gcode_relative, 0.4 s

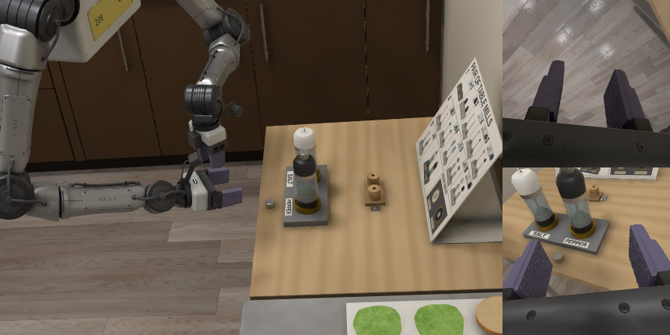R 365 -115 1016, 77 62 -18, 63 -78 0, 80. L 270 13 994, 0 0 -100, 78 -62 0, 43. Base. Camera 998 -1519 2127, -31 76 -57, 95 30 -11

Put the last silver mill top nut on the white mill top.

T2 G91 G1 X28.2 Y21.3 Z-26.5 A-0.2 B0.0 C43.9 S42.9
